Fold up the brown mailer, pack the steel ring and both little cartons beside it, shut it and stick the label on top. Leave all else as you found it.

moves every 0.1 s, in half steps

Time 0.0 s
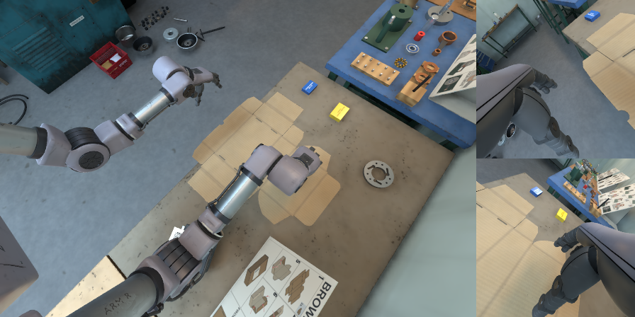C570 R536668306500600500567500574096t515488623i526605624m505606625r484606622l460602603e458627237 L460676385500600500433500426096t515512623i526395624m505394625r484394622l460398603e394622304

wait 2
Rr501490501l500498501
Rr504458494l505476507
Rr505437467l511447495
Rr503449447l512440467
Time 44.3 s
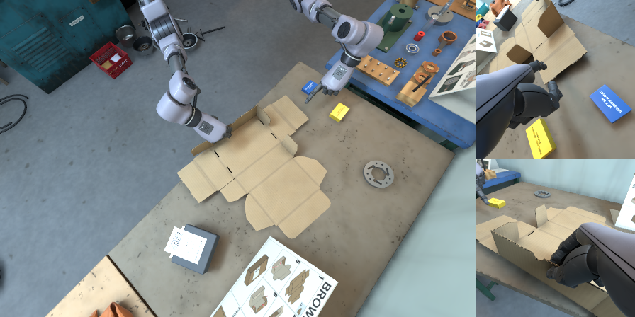C570 R479676346530588536577501436000t516542624i521554625m505551625r488543555l472540550e429637422 L576682389512599510573484566000t533422595i530357597m505460564r489462559l473465556e555641471

R502456498 L497558555
R502462498t506539477 L483572522500500502500
R497478496 L468548488
L460516471
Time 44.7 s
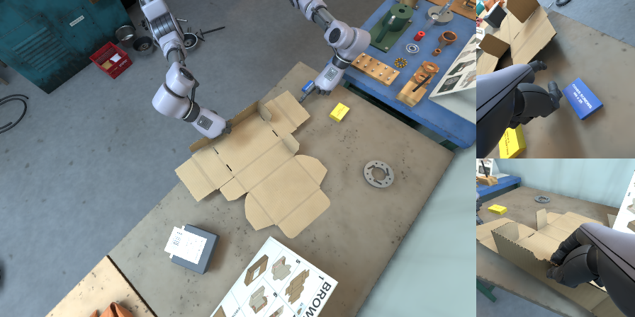C570 R480668346530588536576501436000t516542624i521554625m505551625r488543555l472540550e430636421 L575694398511599511573484566000t533422595i530357597m505460564r489462559l473465556e552645478

R500498498 L459498465
R502504500 L461496467
R500526500 L477498481
R498548502 L493496493i500500501
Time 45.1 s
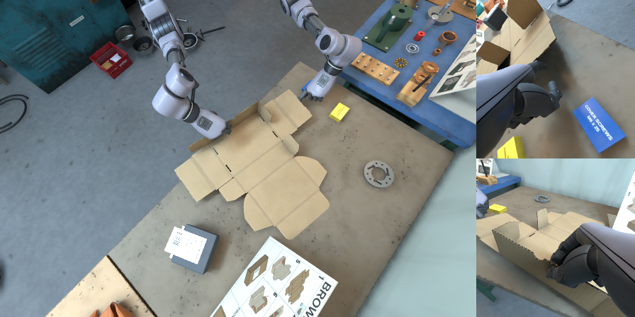C570 R479670346529588536577501436000t516542624i521554625m505551625r488543555l472540550e430636421 L566694391512599510573484566000t533422595i530358597m505460564r489462559l473465556e546647472

R499558506 Li500501502
R499558504 L500496500
R498558502500500500500 L500496500i500499500
R498552502 L497492496i500498497
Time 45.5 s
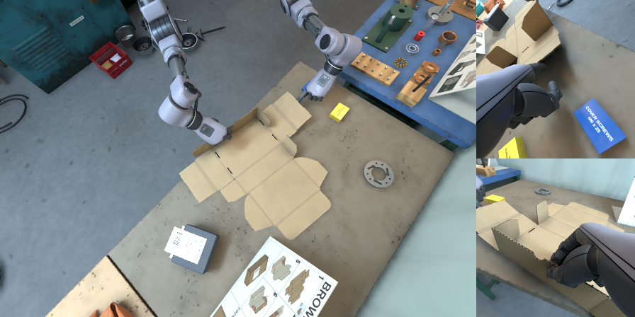C570 R479682347530588537577501436000t516542624i521554625m505551625r488543555l472540550e428637421 L566693391512599510573484566000t533422595i530358599m505460564r489462559l473465556e546647472

R498532502 L486480488i500496495
L471466476i501495494
R497516504 L464460471i501495494
L462458469i501496494
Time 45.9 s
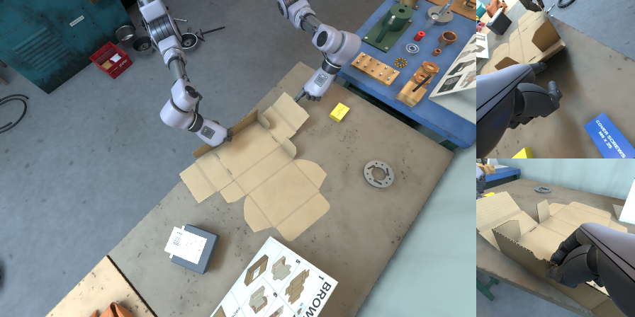C570 R479684347530588536577500436000t517541624i521554625m505551625r488543555l472540550e427637421 L561687387512599510573484566000t533422595i531355595m505460564r489462559l473465556e543647468

L464460471i501496494
L464460471
L462464471
L460466469i501496494
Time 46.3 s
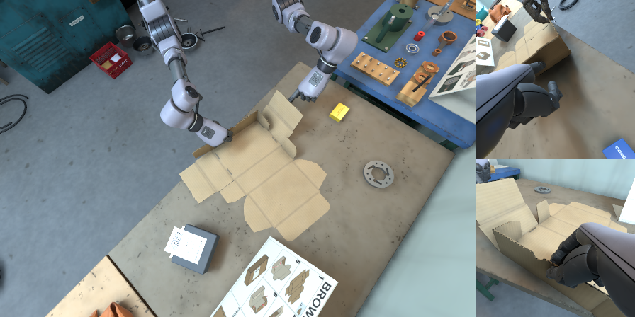C570 R479684346530588536577500436000t517541624i521554625m505551625r488543555l472540550e427637421 L554678380512599510573484566000t533422595i531354593m505460564r489462559l473465556e537646460

L459468467i501496493
L457470465
L457478465i501496494
L458486469
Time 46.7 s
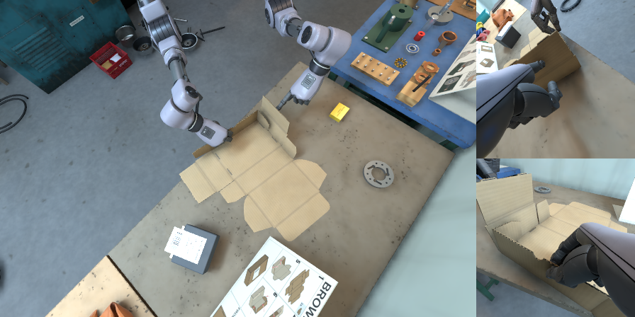C570 R479684346530588536577500436000t517541624i521554625m505551625r488543555l472540550e427637421 L545672373512599510573484566001t533422595i531352591m505460564r489462559l473465556e529644452

L473494481i501496493
Li500498497
Li500500499
Li500502502
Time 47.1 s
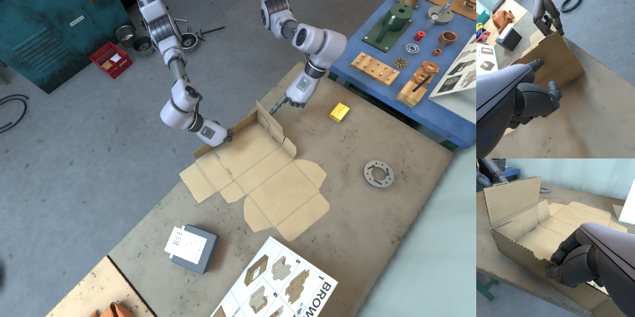C570 R479684346530588536577500436000t517541624i521554625m505551625r488543555l472540550e427637421 L541671370512599510573484566002t533422595i531350587m505460564r489462559l473465556e526644449

Li499506508
Li499511513
L498502502i499509511
L496504503i499508509
